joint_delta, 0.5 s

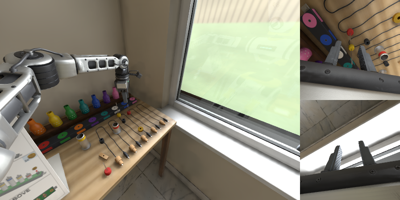R joints 122 72 -117 106 -80 91 -105, 401 -362 961, 0 0 -100, 68 73 0, 40. L joints 101 39 -112 63 -75 81 -49, 563 312 903, 0 0 -100, -94 -35 0, 41. Torso joints 357. Base. Camera 124 27 1247, 78 25 -58, 30 -95 0

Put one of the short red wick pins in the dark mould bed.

L466495498494491468501484 B500500500
